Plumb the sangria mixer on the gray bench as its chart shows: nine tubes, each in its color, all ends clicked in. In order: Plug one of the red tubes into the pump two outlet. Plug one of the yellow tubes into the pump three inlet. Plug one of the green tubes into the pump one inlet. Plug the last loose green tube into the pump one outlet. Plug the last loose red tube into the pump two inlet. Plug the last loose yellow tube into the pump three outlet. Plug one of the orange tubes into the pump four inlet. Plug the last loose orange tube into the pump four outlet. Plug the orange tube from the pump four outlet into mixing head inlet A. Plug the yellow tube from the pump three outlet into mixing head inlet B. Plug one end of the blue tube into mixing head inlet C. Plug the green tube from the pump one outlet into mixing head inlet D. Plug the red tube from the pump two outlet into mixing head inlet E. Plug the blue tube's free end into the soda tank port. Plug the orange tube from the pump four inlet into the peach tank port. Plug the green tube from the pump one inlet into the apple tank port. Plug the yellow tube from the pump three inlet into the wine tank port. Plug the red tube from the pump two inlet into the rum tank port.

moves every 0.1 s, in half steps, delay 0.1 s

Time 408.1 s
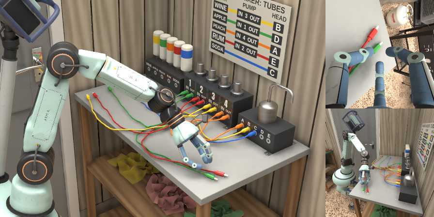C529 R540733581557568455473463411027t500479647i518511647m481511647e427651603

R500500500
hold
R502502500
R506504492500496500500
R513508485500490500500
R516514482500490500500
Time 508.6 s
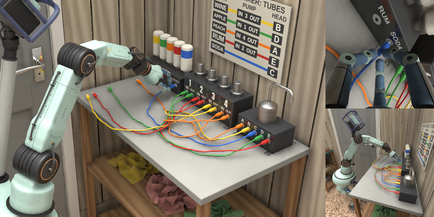C529 R512732726560568542577463448011t500487646i512507647m488507647e432661629

Rt500505500i495497500m504497500
Rt500505500i495497500m505497500
Rt500505500i496497499m505498500
Rt500505500i494496499m505497500
Rt500506499i493496499m506497499
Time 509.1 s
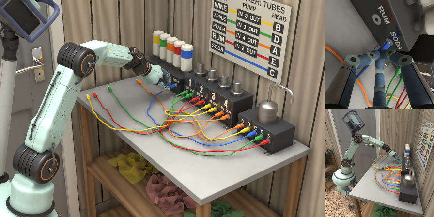C529 R512732726560568542577463448001t500492647i507504648m492504647e432661629

Rt500504499m507496499
R502502501t500510495i489493493m512494493
Ri488493492m512494493
R502502501503500503500t500511495i488493492
R504500501505500505500
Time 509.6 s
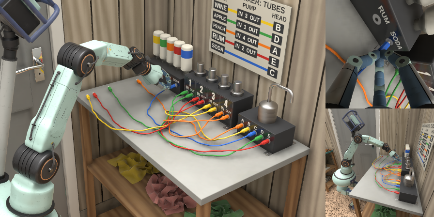C529 R512732726560568542577463448000t500494648i506504649m494503649e432661629

R507500503507500504500
R510500506507500504500m512493493
R514498509505500503500t500510495i487492492m513493492
R519498512t500511494i486491491m515492491
R518500514492500494500t500513493i485490490m516492490
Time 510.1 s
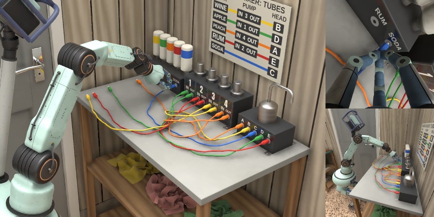C529 R513732726557568545579469446000t500494648i505504649m492503649e432662628

R516498517482500486500m517491490
R517502519478500483500t500515493i484490490m518491489
R516502517480500484500t500515492i484490489m519490488
R515502511497500495500t500513493i487491491m517492490
R516504507514500507500t500511495i490493494m514494493
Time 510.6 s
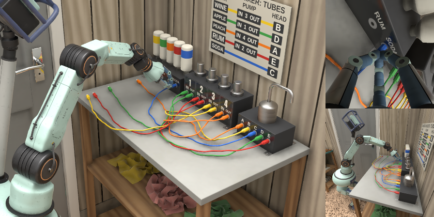C529 R514731728563569536576456451000t500493649i504504648m492503649e433665634

R508502500518500508500
R501500496513500505500
Ri489492493m515494492
R500500500t500512494i488492492m515493491
Ri487491491m516492490
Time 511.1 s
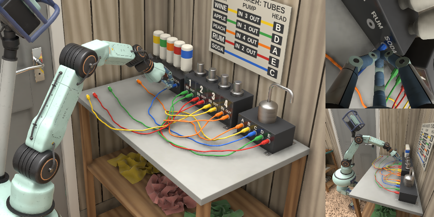C529 R514731728560568541577463448000t500493649i505504649m492503649e433663630

R500500500t500513493i485490490m517491490
Rm517491489
Rt500507495i492494493m511495492
R497498497t500494498i504501497m499502496
R492494494t500486499i513506498m490506498
R488490493t500486499i513506499m489507499
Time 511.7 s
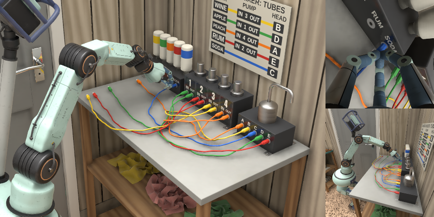C529 R514730727560568542577463448001t500491647i506504647m492504647e433663630

R485488489t500490500
R480482486500498500500m495503500
R476478485500492500500
R471480482499484502500
R467480481499476502500
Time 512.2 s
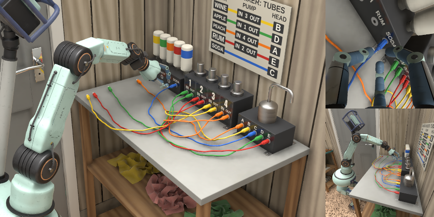C529 R509726724559568543578463450025t500479647i518510647m482510646e429659625

R461478482499472502500
R458480485497470505500
R457484490495470505500
R454486496495470505500
R453490503493468506500
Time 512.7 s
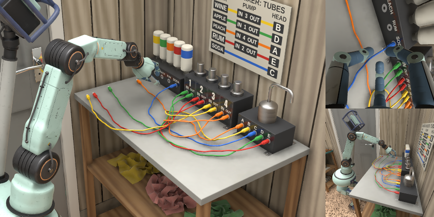C529 R497721720543571556590465475026t500479647i518510647m482511646e424653615

R451492509493464504500
R450494516493462504500
R456498523493462504500
R461504527495462503500
R471506533499462502500
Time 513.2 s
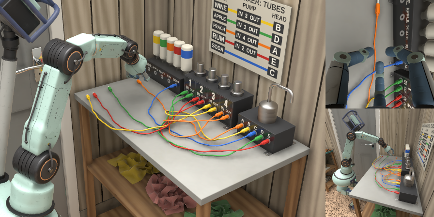C529 R483719724521576561594467508026t500479647i518510647m482511646e424653614

R478506536502462500500
R484510539504460499500
R491512541506460501500
R500514543506462501500
R505518546508464500500
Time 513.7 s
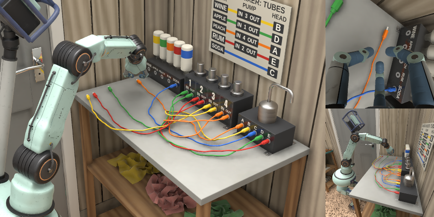C529 R478722735498575566585467540026t500479647i518510647m482511646e429657622

R509524549511464502500
R514530550511464504500
R518536551509466502500
R520540551507468503500
R518538541504476501500
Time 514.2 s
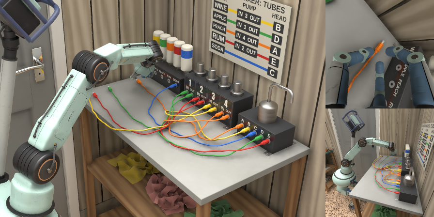C529 R481730748474570567568464564026t500479647i518510647m482511646e442672637

R513532528504486501500
R506518515502492501500
hold
hold
hold
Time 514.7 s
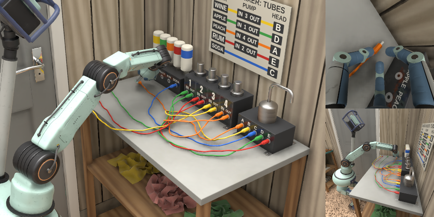C529 R483735754466568565562464570026t500479647i518510647m482511646e449685646

R496504509
R490508521
R489514523
R492516518
R494518512
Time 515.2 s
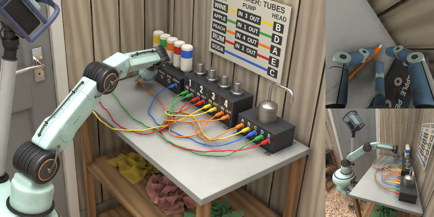C529 R481737757467568565562464570026t500479647i518510647m482511646e449687648

R497520507
R499518502
R500516500
hold
R500504500
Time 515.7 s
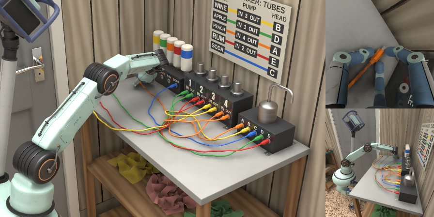C529 R481742758466568565562464570025t500480646i518510647m482511646e449689649

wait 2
R502506500t500504500i495498500m504498500
R502508500
Rt500504501i495498500m504497500
R500508502t500503501i495497500m503497500
Rt500501501i496497500m501498500
R500508502t500500499i496498498m503497498
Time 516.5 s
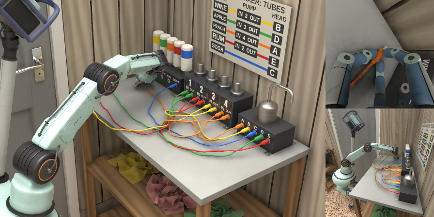C529 R481742758467568565562464570015t500486646i513508647m486509647e449689649

R500510502t500503497i494496495m507494495
Rt500506497i492495494m510492494
Rt500505498
R502504501
R502496501i495498498m508492495
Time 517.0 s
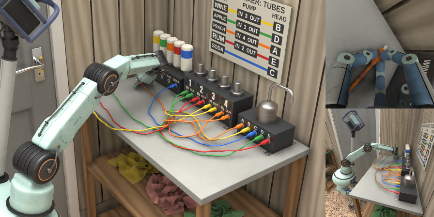C529 R481743758466568565562464570008t500487645i508504643m488509646e449689649

R500484500i496498498
R500470500t500504498i498500499m506493496
R500464500t500503498i502501501m504494497
R500470500
R500476500t500504498
